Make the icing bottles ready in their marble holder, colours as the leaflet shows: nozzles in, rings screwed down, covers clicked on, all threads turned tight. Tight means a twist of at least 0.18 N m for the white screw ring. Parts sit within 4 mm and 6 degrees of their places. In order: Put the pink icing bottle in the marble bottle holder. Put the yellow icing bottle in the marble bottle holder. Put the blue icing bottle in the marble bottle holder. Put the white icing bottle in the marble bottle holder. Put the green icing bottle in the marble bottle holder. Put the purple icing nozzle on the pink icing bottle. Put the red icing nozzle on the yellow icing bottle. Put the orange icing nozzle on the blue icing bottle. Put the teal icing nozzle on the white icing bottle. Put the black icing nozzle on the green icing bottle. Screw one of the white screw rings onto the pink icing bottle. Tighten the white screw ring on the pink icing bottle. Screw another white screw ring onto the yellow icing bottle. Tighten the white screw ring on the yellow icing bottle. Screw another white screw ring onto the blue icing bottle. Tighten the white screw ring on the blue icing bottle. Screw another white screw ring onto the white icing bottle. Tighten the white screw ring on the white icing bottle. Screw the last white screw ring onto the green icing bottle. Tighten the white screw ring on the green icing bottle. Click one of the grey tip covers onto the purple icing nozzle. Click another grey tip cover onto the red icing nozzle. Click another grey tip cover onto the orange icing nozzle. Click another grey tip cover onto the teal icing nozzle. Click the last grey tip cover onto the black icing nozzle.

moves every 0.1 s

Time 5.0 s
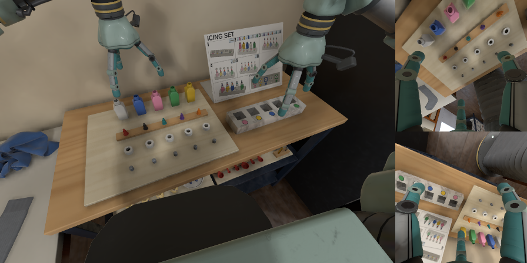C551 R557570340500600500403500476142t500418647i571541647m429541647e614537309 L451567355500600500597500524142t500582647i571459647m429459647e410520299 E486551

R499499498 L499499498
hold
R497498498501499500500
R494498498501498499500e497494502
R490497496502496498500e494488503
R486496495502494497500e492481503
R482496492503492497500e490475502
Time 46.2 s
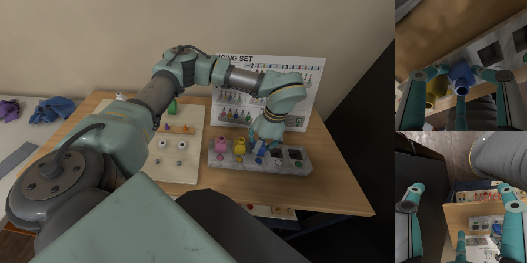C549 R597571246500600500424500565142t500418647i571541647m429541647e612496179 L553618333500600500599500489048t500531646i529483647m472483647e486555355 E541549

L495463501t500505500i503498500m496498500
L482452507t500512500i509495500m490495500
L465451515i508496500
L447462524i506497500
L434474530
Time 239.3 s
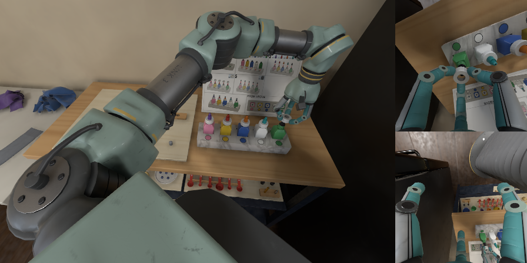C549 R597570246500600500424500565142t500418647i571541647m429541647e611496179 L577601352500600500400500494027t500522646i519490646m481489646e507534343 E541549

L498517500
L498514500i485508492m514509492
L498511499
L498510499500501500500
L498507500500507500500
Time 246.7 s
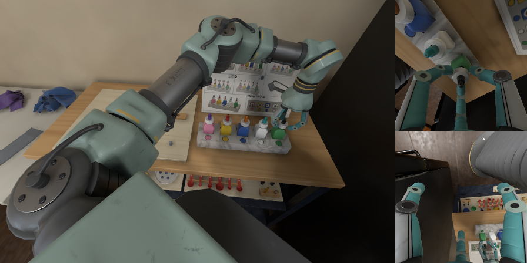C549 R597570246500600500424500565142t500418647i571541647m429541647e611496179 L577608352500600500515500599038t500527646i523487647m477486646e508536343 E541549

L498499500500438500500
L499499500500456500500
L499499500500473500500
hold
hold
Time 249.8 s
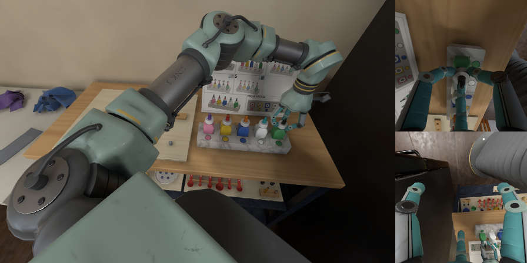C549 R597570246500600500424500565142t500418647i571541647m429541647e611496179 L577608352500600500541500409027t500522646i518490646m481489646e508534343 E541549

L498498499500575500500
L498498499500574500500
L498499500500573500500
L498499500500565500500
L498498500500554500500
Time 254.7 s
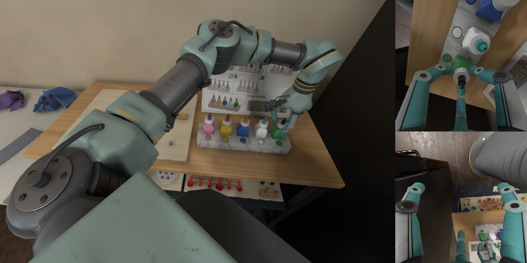C549 R597570246500600500424500565142t500418647i571541647m429541647e611496179 L577608352500600500425500566038t500527646i523487647m477486647e507538344 E541549

hold
L499498500500502500500t500496500i496502500m504502500
L499498501500504500500i495502500m504503500
L500498501500507500500t500496500i495502500m504503500
L499499501500511500500t500495500i495503500m502501500
L499499500500519500500t500499500i499501500
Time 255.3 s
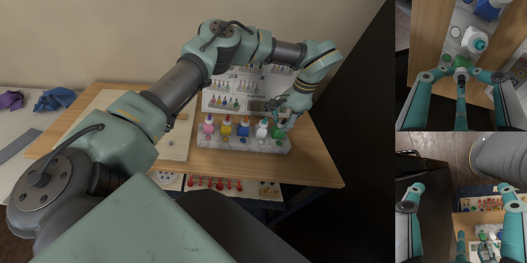C549 R597570246500600500424500565142t500418647i571541647m429541647e611496179 L577608352500600500429500570030t500523647i519488647m479488647e508538344 E541549

L499499500501530500500t500496498i494504497m507504497
L499499500500546500500t500492496i489507494m512507494
L499499500500561499500
L498499500500571500500
L498499500500577499500
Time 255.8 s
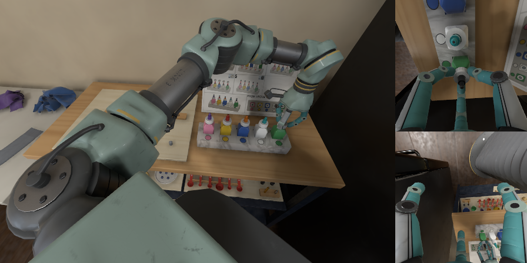C549 R597570246500600500424500565142t500418647i571541647m429541647e611496179 L577608353500600500478500597028t500522646i518489646m480489646e508537344 E541549

L498499500500579500500t500492497i490507495m512506495
L498499500500580500500t500490496i488508494m513507494
L498499500500580500500t500489495i487509493m515508493
L498499499500580500500i486509493
L499499499500580500500
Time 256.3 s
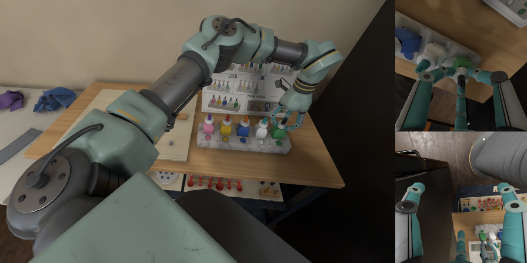C549 R597570246500600500424500565142t500418647i571541647m429541647e611496179 L577608353499600500571500571027t500522646i518489646m480489646e508536343 E541549

L499498499500580500500
L499498500500580500500
L498498500499580500500
L498498500499580500500
L498498499499579500500
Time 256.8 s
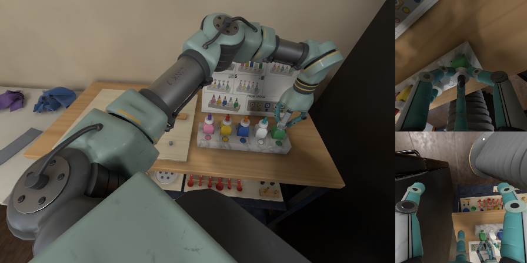C549 R597570246500600500424500565142t500418647i571541647m429541647e611496179 L577608353499600500597501477027t500522646i518489646m480489646e509535343 E541549

L498498499500572499500
L498498499500564499500
L498498499500557499500
L498499500500553500500t500493497i491507495m511505495
L498499499500552500500t500491497i491509495m514504495
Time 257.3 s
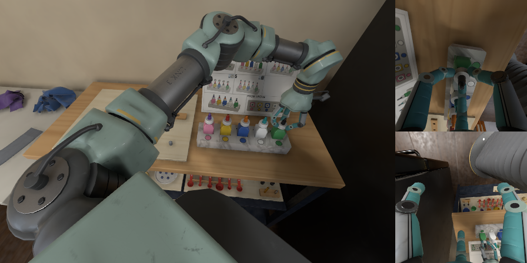C549 R597570246500600500424500565142t500418647i571541647m429541647e611496179 L577608353500600500548500412028t500522646i516488646m478491646e508534343 E541549

L497499499500550500500t500490496i491511494m517503493
L498498499500542500500t500488495i490515493m518503493
L498498499500533500500i491516493m517502493
L498498500500525500500i491517493m517501494
L498498500500520500500i492518493m518499494
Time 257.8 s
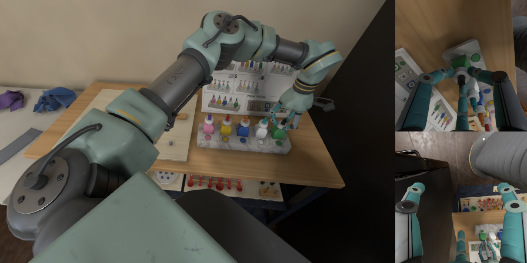C549 R597570246500600500424500565142t500418647i571541647m429541647e611496179 L577608352500600500499500400027t500522646i515486646m479493646e508534342 E541549

L498499499500497500500
Li492519492m518497494
L499499499i492520492m518496494
L499499499500496500500
hold
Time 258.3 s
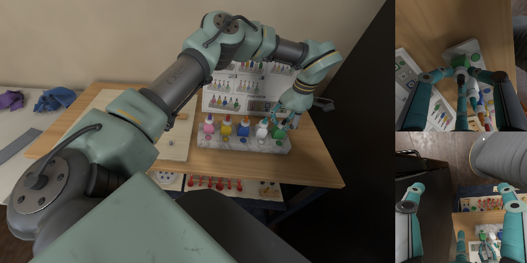C549 R597570246500600500424500565142t500418647i571541647m429541647e611496179 L577608352500600500501500400027t500523646i518486646m482492646e509534343 E541549

Lt500491496i490512494m510502496
L499498499t500497499i497505499m504500499
Lt500501500i501500500m499500500
L499497499t500502500i502499500m498498500
L499494499500500499500t500503500i503499500m498498500
L498481499500497499500t500503500i503499500m498498500
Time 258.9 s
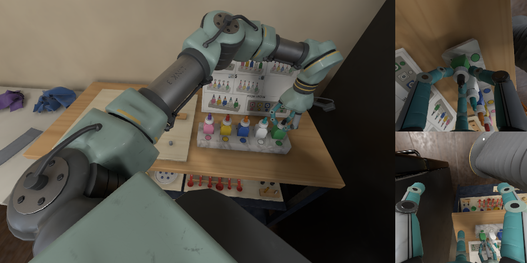C549 R597570246500600500424500565142t500418647i571541647m429541647e611496179 L577608352500600500501500400032t500525646i519485647m479491646e509534342 E541549

L494467498500492499500t500502500
L481458492500486500500
L465458485500481500500i503500500m498498500
L448469477500477500500i503501500m498497500
L437483473500475500500t500501500
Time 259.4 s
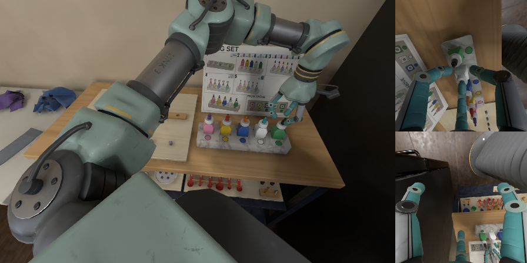C549 R597571246500600500424500565142t500418647i571541647m429541647e611496179 L572597350500600500515500401037t500527646i522484647m477489646e500524345 E541549

L431498472500475500500i501501499
L429507472499474500500m500499500
L428513474499474500500i501501500
L427515476499474500500
L426517480499474501500
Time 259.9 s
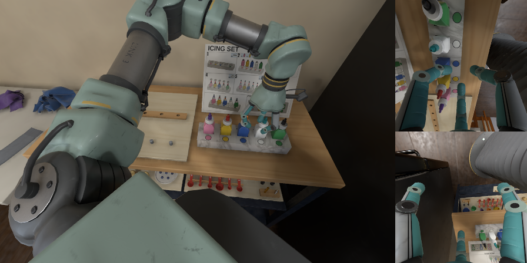C549 R597570246500600500424500565142t500418647i571541647m429541647e611496179 L548597340501600501546500411040t500528646i524486646m476487646e477522352 E541549

L426518484499474501500
L425518489499474501500
L425518493499474500500
L425519498500475500500
L426519503500475500500
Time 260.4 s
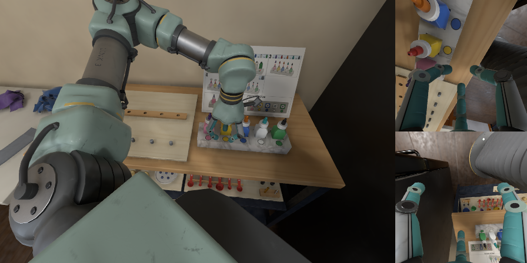C549 R597570246500600500424500565142t500418647i571541647m429541647e612496179 L518604336501600500575499433040t500528646i525486647m476487646e452527355 E541549

L426519508500475501500
L427519512500474501500
L428519516500474501500
L429520519500474500500
L432522521500475500500
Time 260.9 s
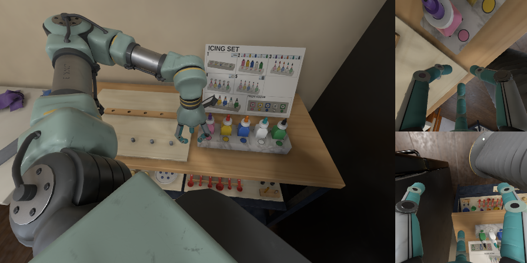C549 R597570246500600500424500565142t500418647i571541647m429541647e612496179 L491612341501600500592499461040t500528646i525486647m476487646e423538350 E541549

L436524522500476500500
L449526518500479501500e451534473
L463525513500482501500
L478519507
hold
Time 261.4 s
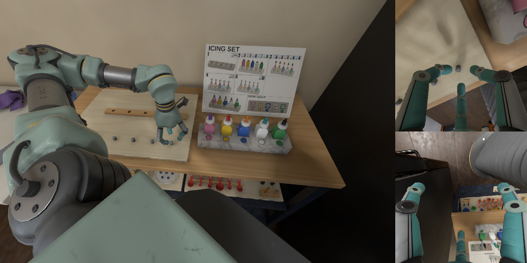C549 R597570246500600500424500565142t500418647i571541647m429541647e612496179 L473621347501600500599499487040t500528646i525486647m476487646e404550340 E541549

hold
hold
hold
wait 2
L501499499
hold
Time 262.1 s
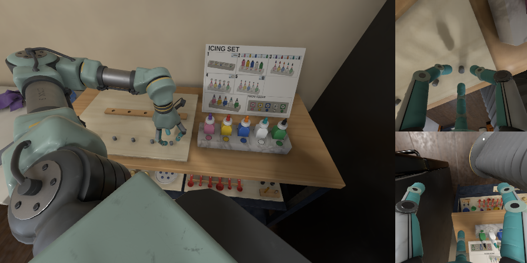C549 R597570246500600500424500565142t500418647i571541647m429541647e612496179 L472623348500600500599500489040t500528646i525486647m476487646e403550339 E541549

hold
hold
hold
L500503497t500496500i495503500m504502500
L499509497
L499514497t500496500
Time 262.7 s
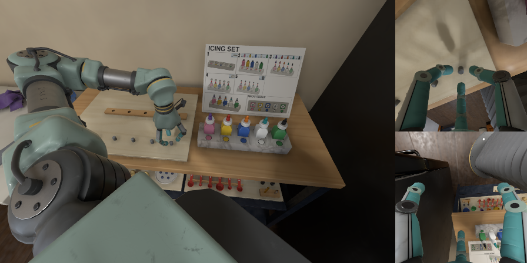C549 R597570246500600500424500565142t500418647i571541647m429541647e612496179 L472624348500600500599500489034t500525646i522488647m478488646e404550339 E541549

L499516498t500496500i495503500m504502500
L499514498t500496500i495503500m504502500
L499510498t500496500i495503500
Lt500496500i495503499m504502500
L500502499t500496500i495503499m504502500
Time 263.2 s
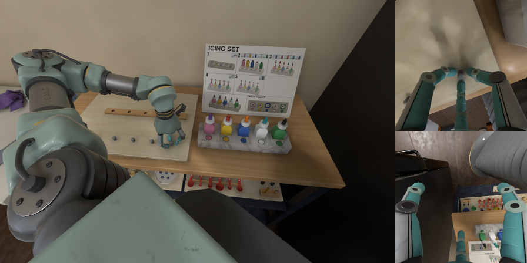C549 R597570246500600500424500565142t500418647i571541647m429541647e612496179 L472629347500600500599500489022t500520646i515491647m483490646e404551340 E541549

Lt500496500i495503500m504502500
Lt500496500m504502500
Lt500496500i496502500m504502500
L501496499t500496500i495502500m504502500
L506485501t500499500i498501499m501501499
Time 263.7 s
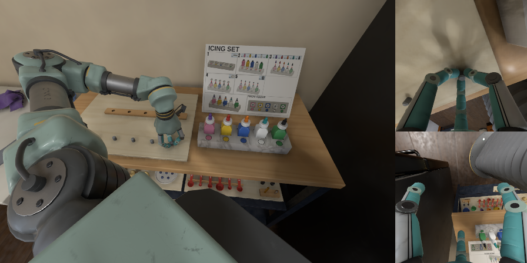C549 R597570246500600500424500565142t500418647i571541647m429541647e612496179 L472629347500600500599500489012t500515647i511494647m487492647e404551340 E541549

L513471503t500495497i492505495m508505495
L526458507t500490494i486508490m514509491
L537451510t500486492i483510488m518510489
L546449513i484508490
L551449515500499501500t500492496i489505494m512507493e550467526
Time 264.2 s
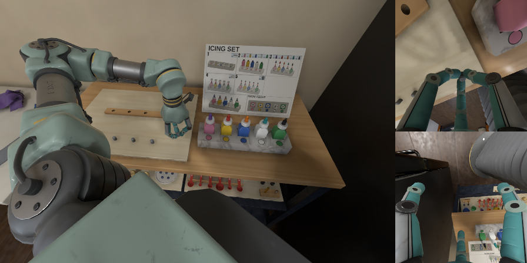C549 R597570246500600500424500565142t500418647i571541647m429541647e612496179 L481616350500600500599500489008t500513645i509496645m488493646e412546345 E541549

L553450515e553464523
L555451515i489504494
L555453515
L554457515
L546470513
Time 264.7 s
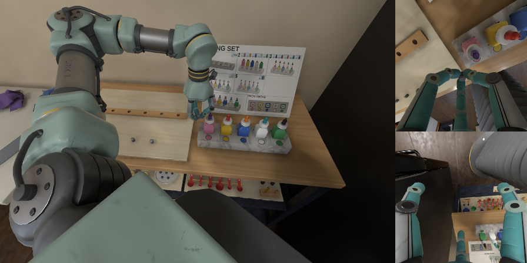C549 R597570246500600500424500565142t500418647i571541647m429541647e612495179 L501598356499600500599501489009t500513645i509496646m488493646e431533352 E541549

L537483510
L523494506
hold
hold
L501499499501500499500
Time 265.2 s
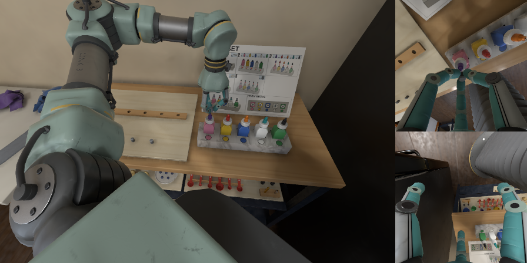C549 R597570246500600500424500565142t500418647i571541647m429541647e611495179 L510594359499600500599501489009t500513645i509496646m488493646e441530354 E541549

hold
hold
hold
L499499500t500490495i486505492m514509491
L498501501t500485492i480508487m520513486
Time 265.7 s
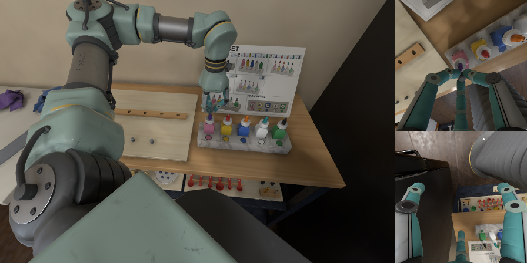C549 R597570246500600500424500565142t500418647i571541647m429541647e612495179 L511595359500600501599500489008t500513645i509495646m488493646e441530354 E541549

L497502502499500500500i479509487m521513486
L497504502i479509486m521513485
L498505501t500485491
L499507500
L499507500
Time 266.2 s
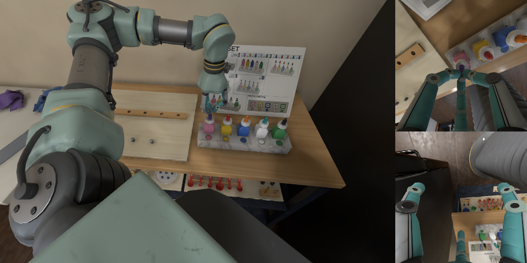C549 R597570246500600500424500565142t500418647i571541647m429541647e612495179 L510597360500600499599500489008t500512645i508495645m488493646e440531354 E541549

L499507499
L499507499t500485492m522514484
L499507499
L500507499
L500507499i479509486
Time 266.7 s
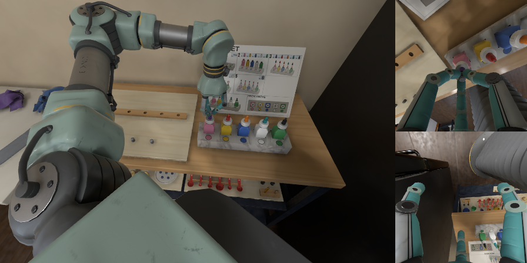C549 R597570246500600500424500565142t500418647i571541647m429541647e612495179 L510600360500600499599500489008t500512645i508495645m488493646e440533355 E541549

L500507499t500484491m523514483
L499507499i478510485m524514483
L499508499t500482490i476510483m526515481
L499510499t500480488i473512480m528516478
L499512499t500479487i472513478m529517476
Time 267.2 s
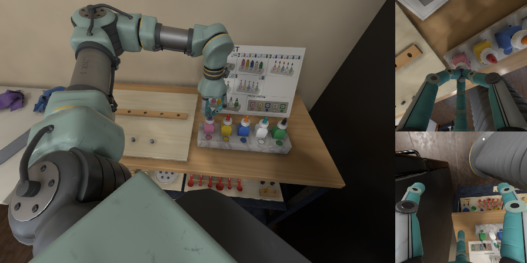C549 R597570246500600500424500565142t500418647i571541647m429541647e612496179 L510601361500600500599500489007t500512645i508496645m488493645e440534355 E541549

L499512499i472513479
L499499500500500500500i473516477m528517478
hold
hold
hold
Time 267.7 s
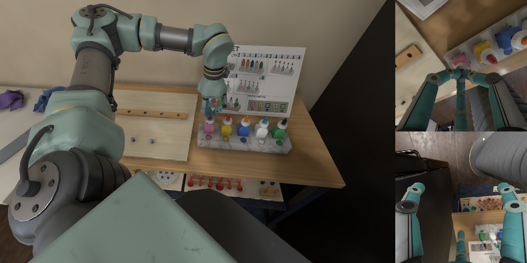C549 R597570246500600500424500565142t500418647i571541647m429541647e612496179 L510601360500600500599500490007t500512645i508497645m488493645e440534355 E541549

hold
Li472514478
L499500499t500482489i476512482m524515483
L499500499t500492496i489505494m511507494
L499499499t500501500i501500500m499500500
Lt500502500i502499500m499499500
L499497499t500503500i502499500m498499500
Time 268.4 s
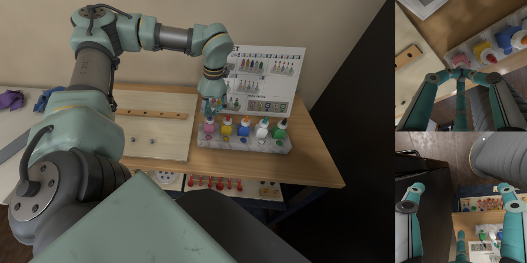C549 R597570246500600500424500565142t500418647i571541647m429541647e612495179 L510601360500600500599500490011t500514645i510496645m487492645e440534355 E541549

L496485498t500503500i503499500m497498500
L492469498t500512500i512492500m490495500
L475466494t500512501i513491501m489494501
L455474490m492496501
L438494487t500504501
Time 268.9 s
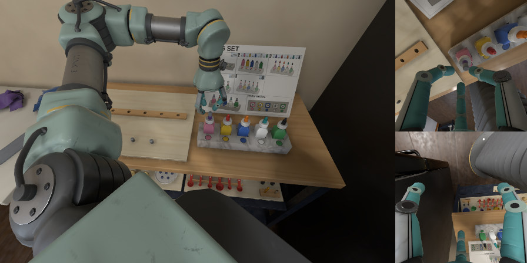C549 R597570246500600500424500565142t500418647i571541647m429541647e611495179 L505593359500600500599500490036t500526646i522488646m477486646e434531353 E541549

L429513486
L426526486
L426534485
L428537485
L429539484
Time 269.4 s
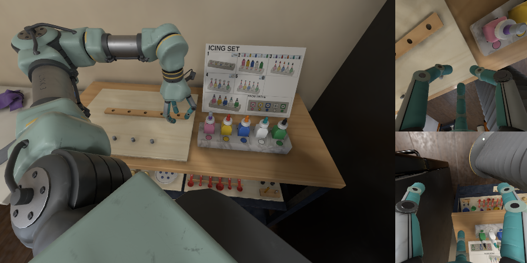C549 R597570246500600500424500565142t500418647i571541647m429541647e612496179 L481600355501600500599499490039t500528646i524486646m476486646e409542342 E541549

L430541484500500501500
L433543485
L443542487
L457539490e471528464
L473528493e483518477
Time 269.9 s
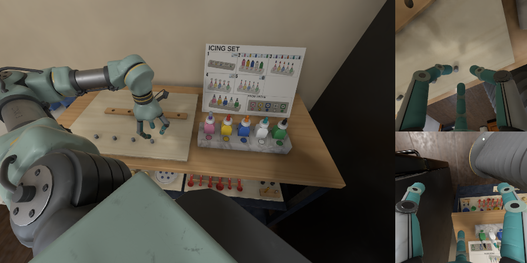C549 R597570246500600500424500565142t500418647i571541647m429541647e612496179 L456617350501600500599499490039t500528646i524486646m476486646e390558325 E541549

Le493510489
L495506498
hold
hold
hold
L499504499t500498500i498501500m502501500
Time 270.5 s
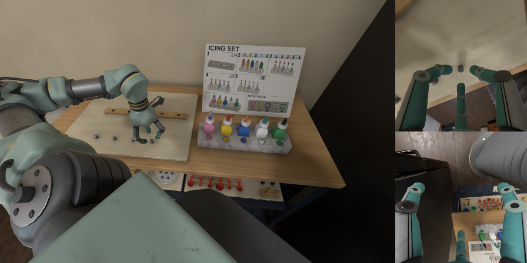C549 R597570246500600500424500565142t500418647i571541647m429541647e612495179 L452622349500600500599500489039t500528646i524486646m476486646e387561322 E541549

L499510499t500496500i496502500m504502500
L499516499t500496500
L500518499t500496500i496502500m504502500e502494504
L500515499t500496500i496502500m504502500e502492504
L500511498t500496500i496502500m504502500e502492504
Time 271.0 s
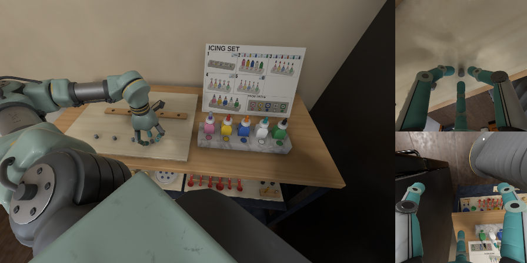C549 R597570246500600500424500565142t500418647i571541647m429541647e612495179 L452627350500600500599500489029t500522646i520489646m481489646e388560322 E541549

L500506498t500496500i496502500m504503500
Lt500496500i496502500m504503500
Lt500496500i496502500m504503500
Lt500496500i496502500m504502500
Lt500496500i496502500m504502500
